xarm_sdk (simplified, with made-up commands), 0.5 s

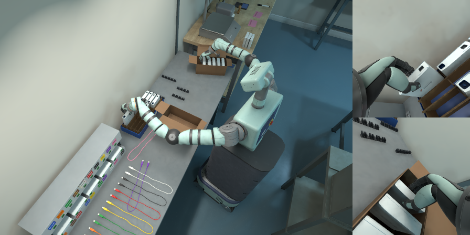R 645 -384 94, -3 -2 -100, 81 59 -3, 18, tips 13 24 104, 20 54 106, 5 54 105. L 697 422 150, 4 -2 -100, -97 -24 -4, 18, tips 13 -23 104, 20 -54 105, 5 -54 106. Base. Camera -84 922 1348, 35 -46 -81, -77 -64 3
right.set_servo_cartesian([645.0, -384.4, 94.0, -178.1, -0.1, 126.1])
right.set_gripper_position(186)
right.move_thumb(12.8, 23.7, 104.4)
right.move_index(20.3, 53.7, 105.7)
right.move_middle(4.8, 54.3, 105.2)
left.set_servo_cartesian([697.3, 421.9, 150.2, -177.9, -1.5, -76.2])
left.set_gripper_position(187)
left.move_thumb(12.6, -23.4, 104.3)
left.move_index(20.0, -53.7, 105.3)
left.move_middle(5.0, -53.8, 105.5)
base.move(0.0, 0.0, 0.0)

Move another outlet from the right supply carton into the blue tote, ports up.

right.set_servo_cartesian([645.9, -384.9, 116.8, -178.0, -0.1, 126.1])
right.set_gripper_position(33)
right.move_thumb(14.8, 38.9, 99.7)
right.move_index(19.0, 46.2, 103.6)
right.move_middle(4.9, 47.9, 102.9)
left.set_servo_cartesian([698.6, 420.3, 134.2, -178.6, -0.8, -76.3])
left.set_gripper_position(31)
left.move_thumb(14.5, -37.2, 100.5)
left.move_index(19.0, -46.6, 103.2)
left.move_middle(4.5, -46.1, 102.0)
base.move(-0.1, 0.0, 0.0)
